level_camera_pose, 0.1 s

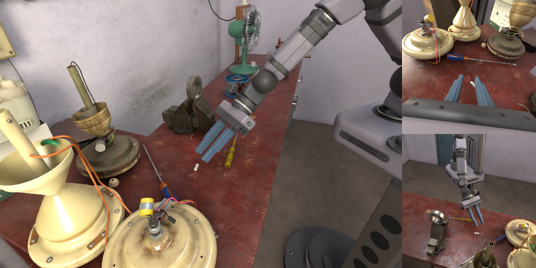R -15 400 511, -67 67 -31, -41 2 91, 35. Camera 468, -3 54 84, 100 6 0
R496600378433567469459502591035

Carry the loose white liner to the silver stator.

R493604379435565460448500585035
